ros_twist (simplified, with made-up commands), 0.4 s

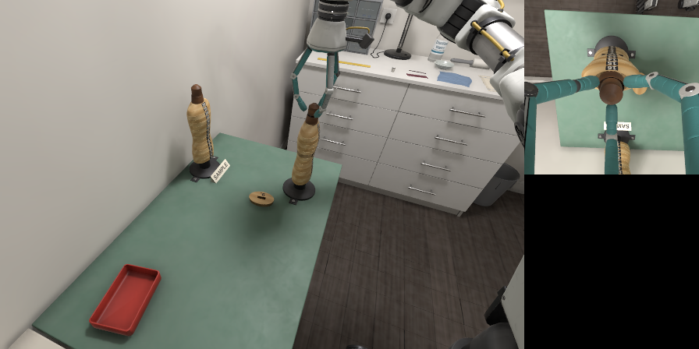R 416 -403 283, 0 0 -100, 53 85 0, 34, tips 0 -24 199, 20 12 200, -20 12 200. Base. Camera 376 253 604, 18 -74 -65, -96 -28 5

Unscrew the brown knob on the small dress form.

twist: {linear: {x: 0.000, y: 0.001, z: -0.002}, angular: {x: 0.00, y: 0.00, z: -0.05}}
gripper: {position: 0.031}
thumb: {thumb_x: 0.000, thumb_y: 0.008, thumb_z: 0.000}
index: {index_x: -0.008, index_y: -0.005, index_z: 0.000}
middle: {middle_x: 0.006, middle_y: -0.006, middle_z: 0.000}
cmd_vel: {linear: {x: 0.000, y: 0.000}, angular: {z: 0.000}}
